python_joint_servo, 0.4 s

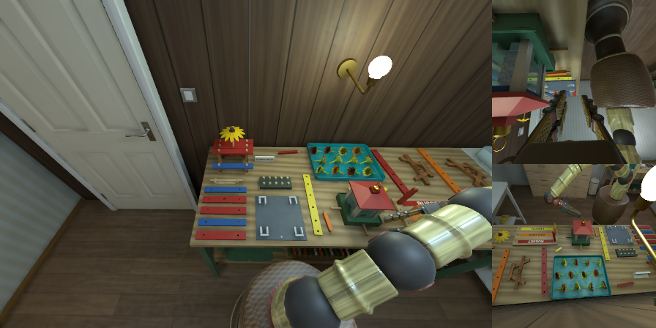R joints 88 56 10 63 21 107 19, 141 -539 175, 32 80 -51, -93 37 0, 32. Torso joints 235. Base. Camera 46 152 926, 63 -23 -74, -35 -94 0
arm.servo_j([1.541, 0.974, 0.171, 1.099, 0.365, 1.871, 0.330])
arm.gripper.move(0.032)
torso.move(0.235)
base.move(0.000, 0.000, 0.000)

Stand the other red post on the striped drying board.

arm.servo_j([1.523, 0.749, 0.171, 1.229, 0.344, 1.786, 0.368])
arm.gripper.move(0.044)
